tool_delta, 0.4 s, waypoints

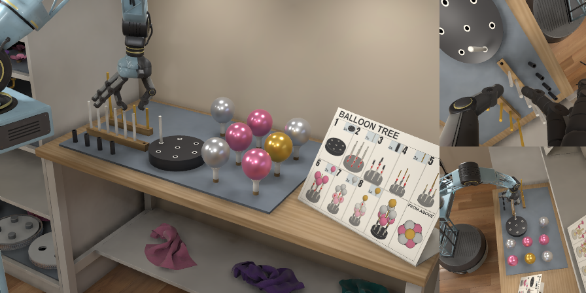R -299 738 1893, -10 99 -3, -95 -10 -30, 36, tips 0 -31 176, 30 124 157, 0 28 178, -30 124 157. Camera 910, 0 43 90, 100 0 0

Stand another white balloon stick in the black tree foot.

R500496526500500500488t500507500i500500500m500494500r500500500
